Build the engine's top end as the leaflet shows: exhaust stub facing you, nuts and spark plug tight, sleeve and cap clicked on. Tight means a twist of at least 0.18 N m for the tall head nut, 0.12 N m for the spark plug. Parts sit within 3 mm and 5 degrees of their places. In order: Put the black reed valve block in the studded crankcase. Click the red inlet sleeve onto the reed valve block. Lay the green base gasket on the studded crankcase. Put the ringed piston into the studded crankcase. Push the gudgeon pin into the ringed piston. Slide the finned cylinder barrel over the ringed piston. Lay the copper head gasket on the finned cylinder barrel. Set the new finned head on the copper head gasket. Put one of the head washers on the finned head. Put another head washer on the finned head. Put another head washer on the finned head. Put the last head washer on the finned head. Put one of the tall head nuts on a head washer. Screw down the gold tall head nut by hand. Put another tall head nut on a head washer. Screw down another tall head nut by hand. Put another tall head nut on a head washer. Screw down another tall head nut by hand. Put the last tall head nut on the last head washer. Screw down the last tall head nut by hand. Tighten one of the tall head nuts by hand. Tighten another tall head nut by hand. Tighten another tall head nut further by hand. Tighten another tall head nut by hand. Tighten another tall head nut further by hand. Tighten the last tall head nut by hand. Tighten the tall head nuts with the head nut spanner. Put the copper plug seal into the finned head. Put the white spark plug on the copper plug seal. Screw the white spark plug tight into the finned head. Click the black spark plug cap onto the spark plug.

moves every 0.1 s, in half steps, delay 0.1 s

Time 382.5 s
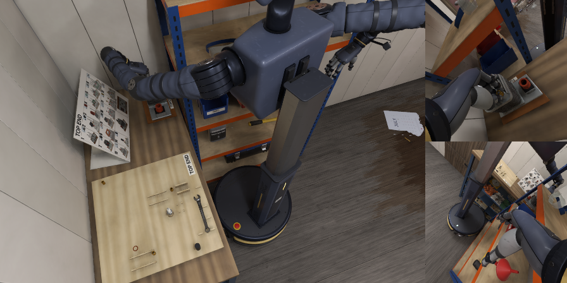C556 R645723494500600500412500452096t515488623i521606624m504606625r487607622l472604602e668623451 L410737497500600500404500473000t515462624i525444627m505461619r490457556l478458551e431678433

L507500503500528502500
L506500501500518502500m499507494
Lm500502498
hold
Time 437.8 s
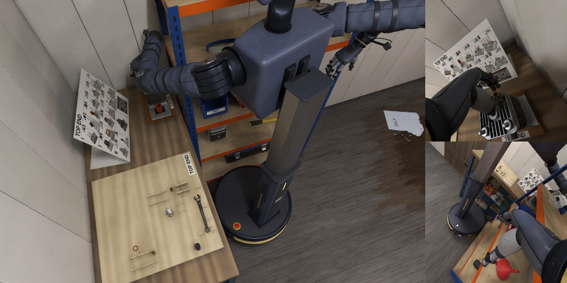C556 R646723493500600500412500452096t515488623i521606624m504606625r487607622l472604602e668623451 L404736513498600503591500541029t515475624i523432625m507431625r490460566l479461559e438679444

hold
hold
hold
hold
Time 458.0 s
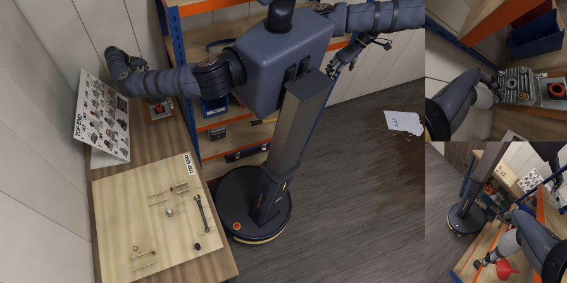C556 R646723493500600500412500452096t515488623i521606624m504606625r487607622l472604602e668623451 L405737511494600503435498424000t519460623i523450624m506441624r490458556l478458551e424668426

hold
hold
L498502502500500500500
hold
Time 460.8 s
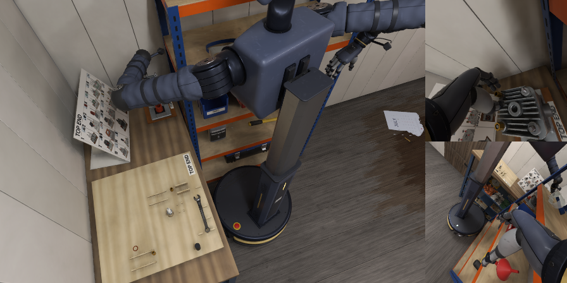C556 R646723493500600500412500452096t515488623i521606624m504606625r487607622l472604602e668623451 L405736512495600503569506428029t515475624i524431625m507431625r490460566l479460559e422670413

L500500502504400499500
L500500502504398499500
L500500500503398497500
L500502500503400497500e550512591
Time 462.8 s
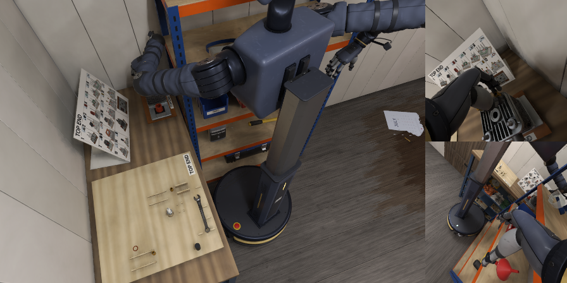C556 R646723493500600500412500452096t515488623i521606624m504606625r487607622l472604602e668623451 L405736512494600502599505516010t516466625i524441625m507441625r490460566l478461560e434679438

L500500498494600501500t499500499i500505500m500505500
L500500498494602501500i500505500m500499500
L500502500496602501500i500505500e468466431
L500502500496598501500t500491498i499502499m499504498r500500499l501500499
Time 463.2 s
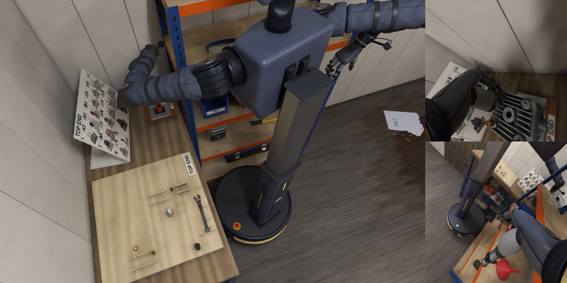C556 R646723494500600500412500452096t515488623i521606624m504606625r487607622l472604602e668623451 L405736512494600501582505444008t515467624i524446626m507443626r490460566l478461560e425674420

L500498500496594501500t501486496i498504497m499509496r500500497l501500497e478456466
L498498500496582499500t502481494i498507496m499510496
L496498501498566498500t501483494r500500497l501500497
L496496501498558500500i498508497r500500497l501499497
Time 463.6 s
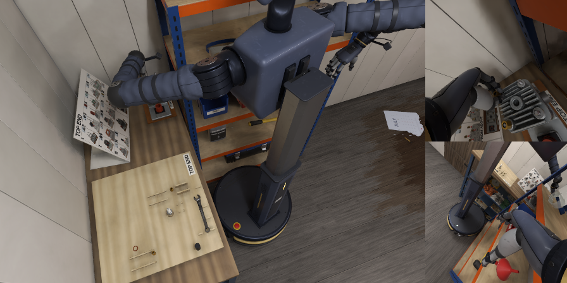C556 R646723493500600500412500452096t515488623i521606624m504606625r487607622l472604602e668623451 L405737512494600500531502405004t517464624i524446625m506444625r490460563l479461557e420666412

L494496501498556500500
L495498503498556500500t498485495r500500497l500500498
L495496503498558500500l500500498
L495496503498560500500r500499497l500500498
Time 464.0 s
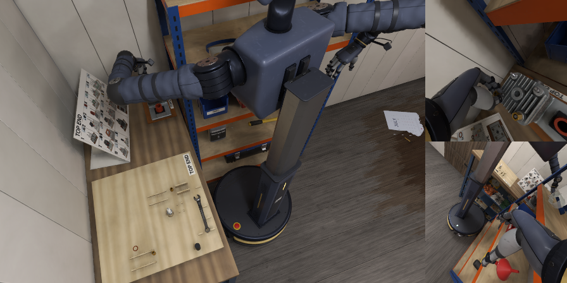C556 R646723493500600500412500452096t515488623i521606624m504606625r487607622l472604602e668623451 L405737512494600501489500401002t519463624i524447625m505445625r490460560l479461554e420664414

L493496506498570500500e521530548
L495498505496582501500t495486494r500499498l500499499e530528575
L495498505498562500500
L497496505500526498500
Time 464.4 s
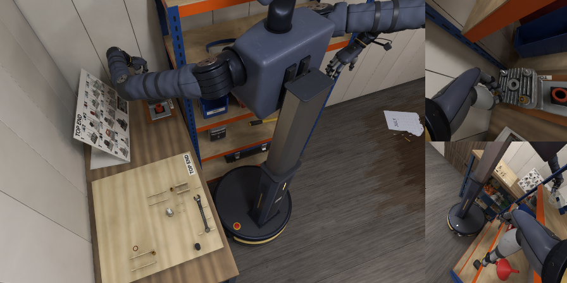C556 R646723493500600500412500452096t515488623i521606624m504606625r487607622l472604602e668623451 L405737511494600501445498417002t519463624i524447625m505445625r490459558l479460552e424669424

L497496505500506500500r500499499l500499499
L497496505500500500500
L500500500500500500500t493486495r500499499l500499499
hold
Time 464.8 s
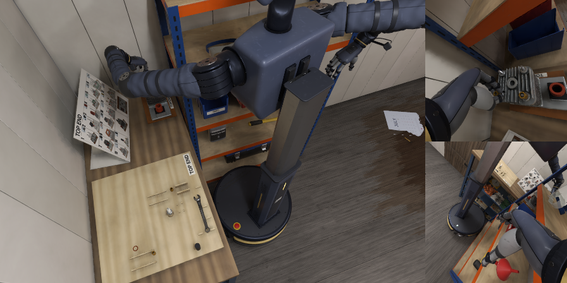C556 R646723493500600500412500452096t515488623i521606624m504606625r487607622l472604602e668623451 L405737511494600502435498424002t519463624i524447625m505445625r490458556l478459551e425670427

L498500500r499498499
hold
hold
L500500500500500500500i499504498m500510496
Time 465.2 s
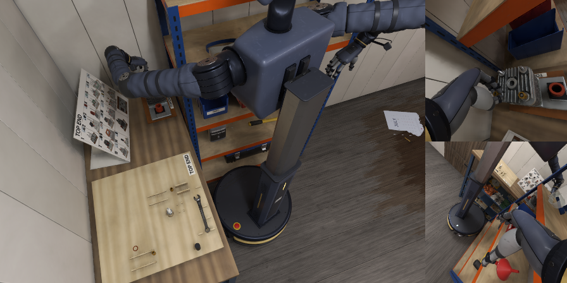C556 R646723493500600500412500452096t515488623i521606624m504606625r487607622l472604602e668623451 L405737511494600502434497424002t517463624i523448624m505444625r490457556l478458551e425670427

hold
hold
Lt502488496i499502500
L500500500
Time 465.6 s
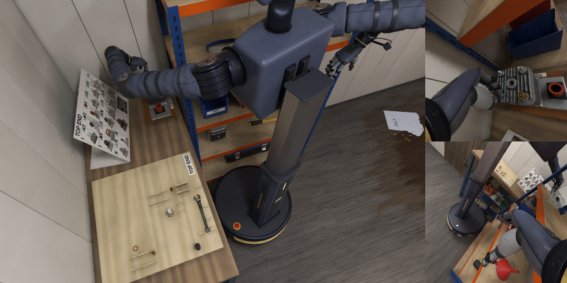C556 R646723493500600500412500452096t515488623i521606624m504606625r487607622l472604602e668623451 L405737511494600502434497425000t515459623i523452623m505445625r489456555l478458551e424670426

hold
Lt499489495i500502499m500510495
hold
hold
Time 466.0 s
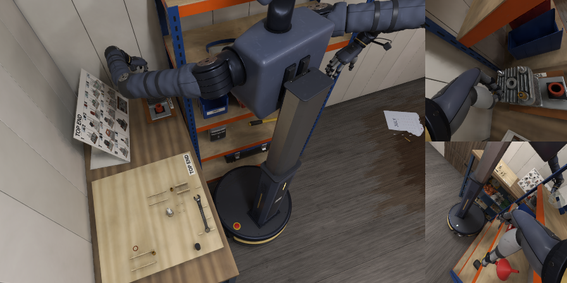C556 R646723493500600500412500452096t515488623i521606624m504606625r487607622l472604602e668623451 L405737511494600502434497425000t518458623i522453623m506445625r489456555l478458551e424670426

L497500505500498500500t498494498i500501500m500505498
L496498509500494500500t500499500i499500500m500501500
L496498509t499500500i500498500m500499500
L496500509500492500500t499504500i500493500m500495499r500501501l500501501
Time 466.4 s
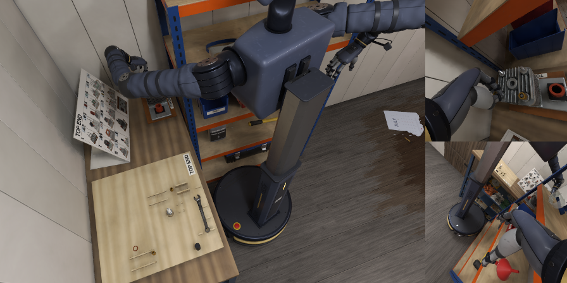C556 R646723493500600500412500452096t515488623i521606624m504606625r487607622l472604602e668623451 L405736511494600501436497423000t518459623i522452623m506444626r489456555l478458551e425670427

L494500508502464500500t498513500i502484501m500488499r500502504l500502504
L495500507506430499500t497518501i502478502m500487500r500501504l500501503
L496500501506422499500t496517500i500480501m500492500r501503504l501501505
L502500498506430499500t498507501i499493501r500501505l501501504
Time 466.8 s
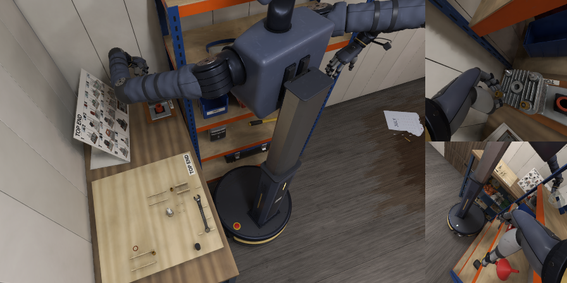C556 R646723494500600500412500452096t515488623i521606624m504606625r487607622l472604602e668623451 L405737512494600501466499406027t517474624i524433625m506432625r490458559l478460554e423670420

L502500498504436499500t499499501i499501501r500501505l501501504
L504500501504438499500i500504500r500499503
L503498503504436499500t500497500r500500502l500500502
L500500502504436499500r500500502
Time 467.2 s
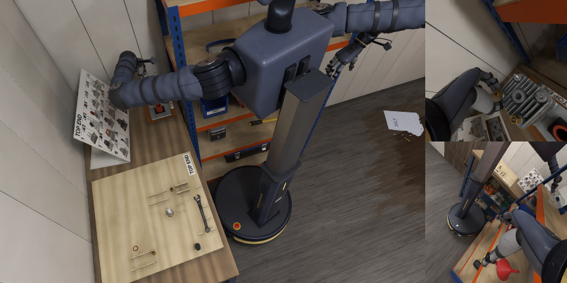C556 R646723493500600500412500452096t515488623i521606624m504606625r487607622l472604602e668623451 L405737512494600501513502401031t515476625i523431625m506431625r490459564l479461559e420667412

L498500500504432499500
L500500500506422499500
L500498500506412499500
L500500500506404499500
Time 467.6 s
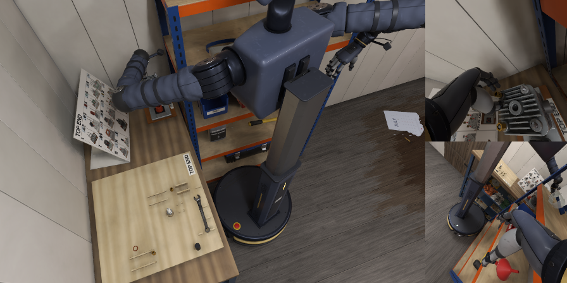C556 R646723493500600500412500452096t515488623i521606624m504606625r487607622l472604602e668623451 L405737512495600501556504417030t515475625i523431625m506431625r490460566l478461560e422671412

L500500502506400499500e529532565
L500502502504398499500
L498500502504398499500
L500502500504398499500
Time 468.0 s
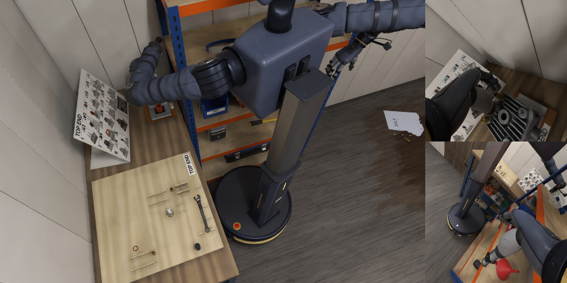C556 R646723494500600500412500452096t515488623i521606624m504606625r487607622l472604602e668623451 L405736512495600503599506486030t515475625i523431625m506431625r490460566l479461560e428678424

L502500498503398497500e553506595
L502500500503398497500
L504500499502408498500
L506502499500446498500
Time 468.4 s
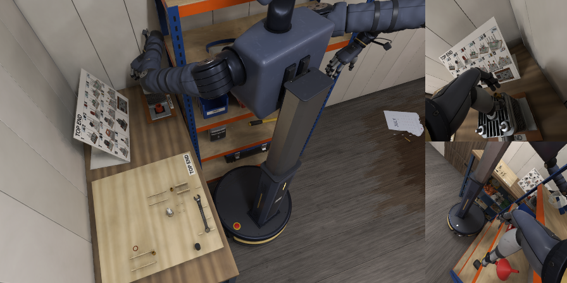C556 R646723493500600500412500452096t515488623i521606624m504606625r487607622l472604602e668623451 L404736513494600503582503557030t515475625i523431625m506431625r490460566l479461560e439681444

hold
hold
L499500496500498500500
hold
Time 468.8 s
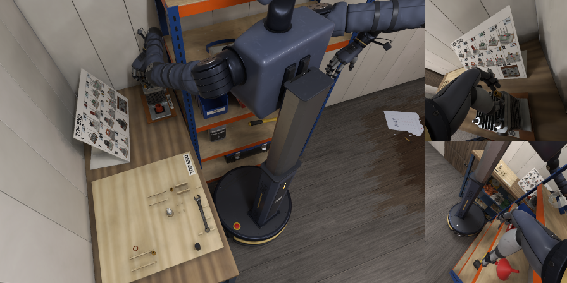C556 R646723493500600500412500452096t515488623i521606624m504606625r487607622l472604602e668623451 L405736512494600502572503569030t515475625i523431625m506431625r490460566l479461560e443679451

hold
hold
Lt500499500i500499500
L500500498500502500500t500495500i500503500m500505500
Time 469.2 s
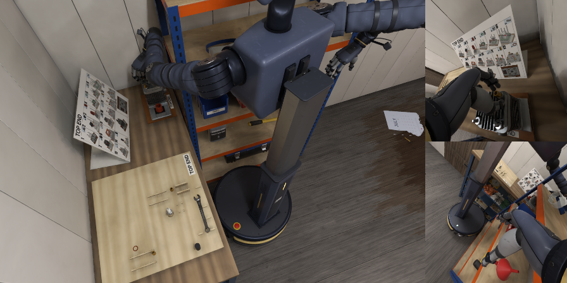C556 R646723494500600500412500452096t515488623i521606624m504606625r487607622l472604602e668623451 L405736512494600502572503570030t515475625i523431625m506431625r490460566l478461560e444679451

hold
L498500498500502500500t500495500i500504500m500505500
L500500502500510500500t500495500i500504500m500505500
L500500502498544500500t500496500m500505500
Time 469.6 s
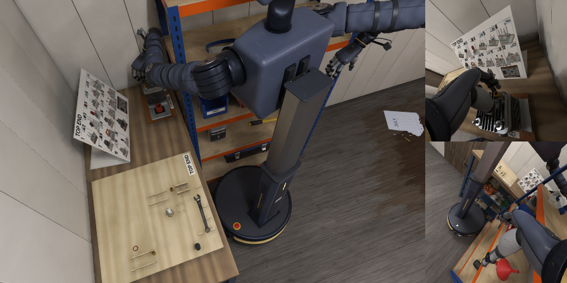C556 R646723493500600500412500452096t515488623i521606624m504606625r487607622l472604602e668623451 L405736512494600502573503568020t515470625i523434625m506436625r490460566l479461560e443679451

L500500500494580501500t500495500i500504500m500505500e448508426
L499500496494596501500t500495500i500504501m501500500
L499500496494600501500t499495500m500499500
L500500498494600501500t499500500i500505500m500498500
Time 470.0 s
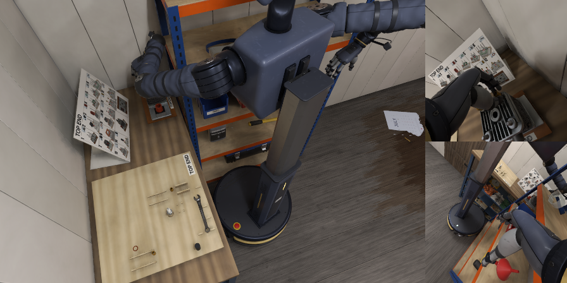C556 R646723494500600500412500452096t515488623i521606624m504606625r487607622l472604602e668623451 L405736512494600502599506516011t516465625i524439626m506440625r490460566l479461560e435681437

L498502498494600501500t499500499i500507499e456476414
L498502498494600501500i500507500
L498498498494600501500i500505500
L498498498496598499500t500496499i500501499m500502499e471462445
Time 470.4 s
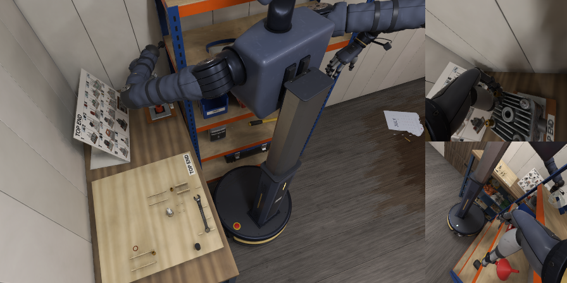C556 R646723494500600500412500452096t515488623i521606624m504606625r487607622l472604602e668623451 L405737512494600500582506444009t516466625i524446626m506439625r490460566l479461560e426677419

L496498501496596499500t500490497i499503498m500505498r500500498l500500498e474450465
L496498501496582501500t501484495i498507497m500507497r500500497l501500497
L494498501498568500500t501483494i498507497m500506497r500500497
L492498502498562500500m500506497r500500497l501499497
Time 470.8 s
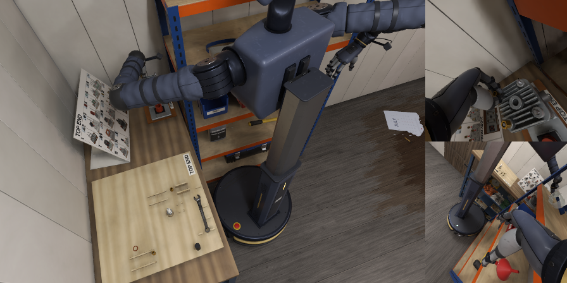C556 R646723493500600500412500452096t515488623i521606624m504606625r487607622l472604602e668623451 L406737512494600500530502405003t517463624i523448625m506441624r490460564l479461558e421668412

L491496504498560500500m499507497r500500497
L491496504498560500500t498486495r500500497l500500498
L491496504498560500500r500500497l500500498
L491496506498564500500
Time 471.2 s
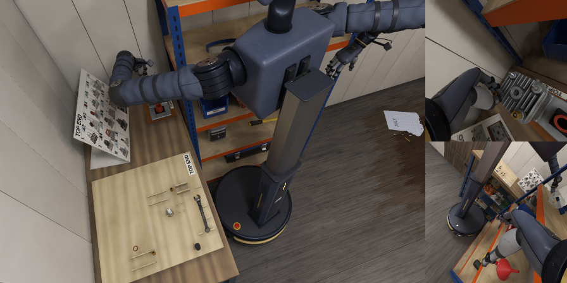C556 R646723493500600500412500452096t515488623i521606624m504606625r487607622l472604602e668623451 L406737511493600501485500401001t518461624i523449624m505442624r490460560l479460555e420666413

L492496508498574500500t497486495r500499497l500499498
L494496508498576498500
L495496507498550498500t495487495l500499498
L496496509500518500500
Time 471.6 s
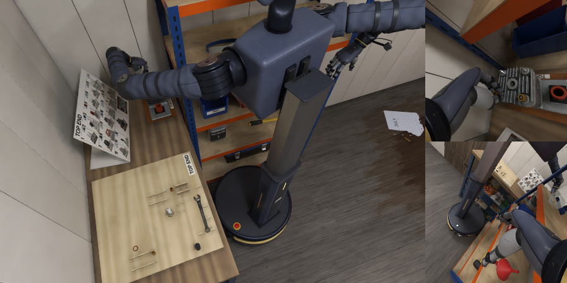C556 R646723493500600500412500452096t515488623i521606624m504606625r487607622l472604602e668623451 L405737511494600502438498422001t519461624i523448624m505442624r490459557l478459552e424669424

Lr500499499l500499499
hold
Lt499488495i499504498r500499499
Lr499499499
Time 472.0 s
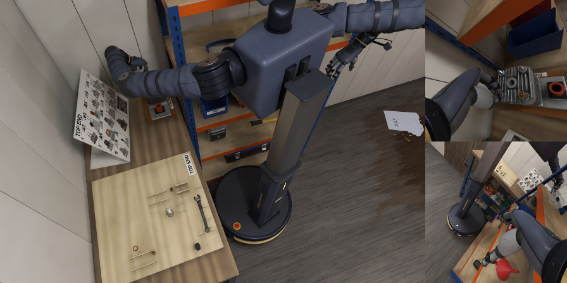C556 R646723493500600500412500452096t515488623i521606624m504606625r487607622l472604602e668623451 L405737511494600502435497424000t518458623i523450624m505443624r490458556l478458551e425669427

L498502502500500500500
hold
hold
hold
L498500500500500500500
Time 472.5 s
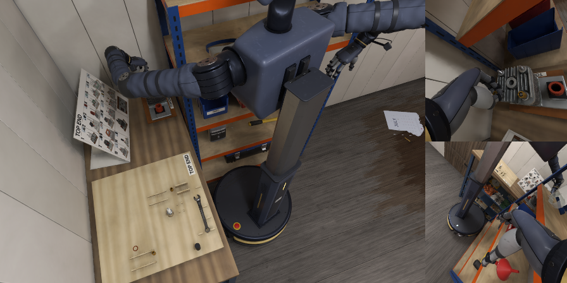C556 R646723493500600500412500452096t515488623i521606624m504606625r487607622l472604602e668623451 L405737511493600502434497425000t519458623i523450623m505442624r489457556l478458551e424669427

hold
L498502502
Lt497489496i499504499m501507497
Lt496490496
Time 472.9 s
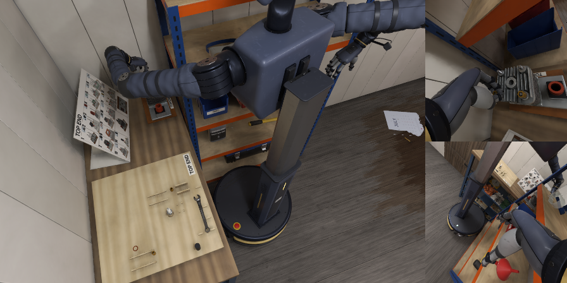C556 R646723493500600500412500452096t515488623i521606624m504606625r487607622l472604602e668623451 L405737511493600502434497425000t519458623i523449624m505442624r489457556l478458551e424669426

L499500506500498498500t498495498i500502499m500503499
L496496511500494498500t500499500i500499500m499500500
Lt501502500i500497500m499498500
L498496511500496500500t500504500i500495500m500496500
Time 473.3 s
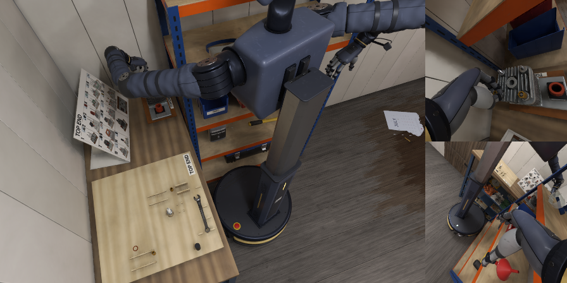C556 R646723493500600500412500452096t515488623i521606624m504606625r487607622l472604602e668623451 L405737511494600501436497424000t520458623i523450623m505442624r489457555l478458551e424669427

L498496509502472500500t499505500i500495500m500495500
L497496507504438499500t498512501i501486501m500490501r500501502l500501501
L495498503506422499500t495514501i501484501m501493501r501502506l501502505
L498500500506428499500t494513501i500488501l501502506e484484448
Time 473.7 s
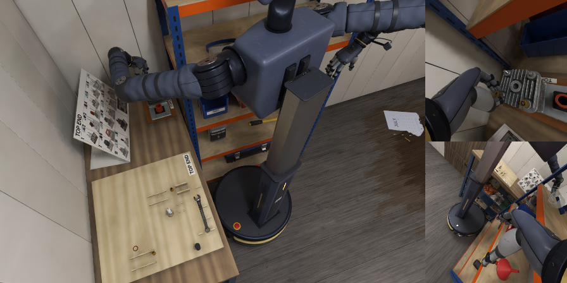C556 R646723494500600500412500452096t515488623i521606624m504606625r487607622l472604602e668623451 L405736512494600501461498408018t519469624i524438624m505433625r489458557l478459552e423669421

L500500498506436499500t496506500i500496501
L502498500506438499500t499500500r500501505l500501504
L504500501504438499500l500500502
L503500503504440499500r500500502l500500502
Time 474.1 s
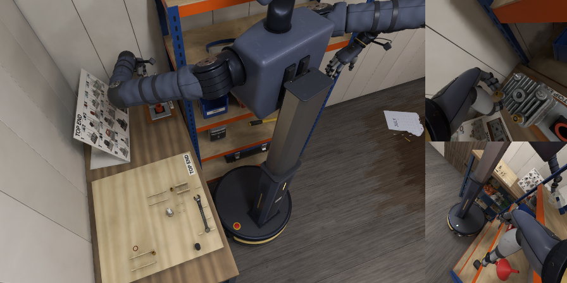C556 R646723493500600500412500452096t515488623i521606624m504606625r487607622l472604602e668623451 L405736512494600501509502400030t515476624i524431625m506432625r490460564l479461558e420666412

L500500500504438499500r500500501
L498500498506428499500r500500501
L498500500506416499500
L498500502506406499500
